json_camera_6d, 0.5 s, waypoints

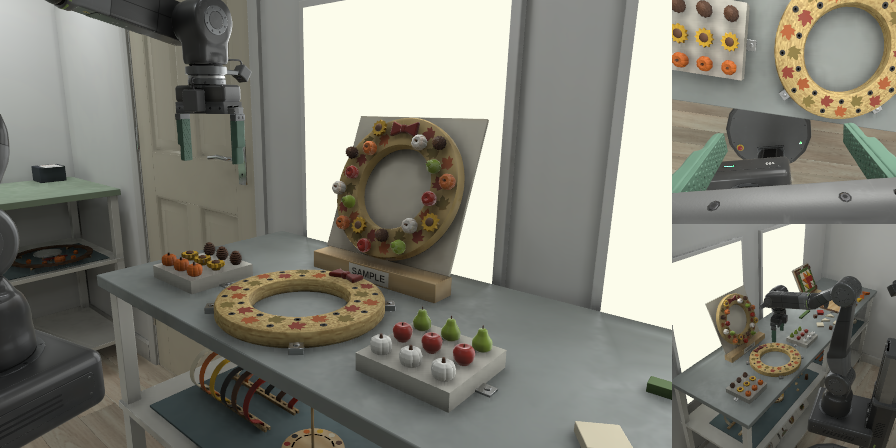R -222 -122 921, 0 97 23, 87 11 -48, 110. Base. Camera 384, 0 -97 -23
{"arm": {"position": [-0.222, -0.122, 0.921], "rotation": [0.492, -0.205, 0.846, 0.871, 0.112, -0.479], "gripper": 0.110}, "base": [0.000, 0.000, 0.000]}

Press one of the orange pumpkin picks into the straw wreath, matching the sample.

{"arm": {"position": [-0.259, -0.082, 0.978], "rotation": [0.726, -0.160, 0.669, 0.688, 0.166, -0.706], "gripper": 0.058}, "base": [0.000, 0.000, 0.000]}
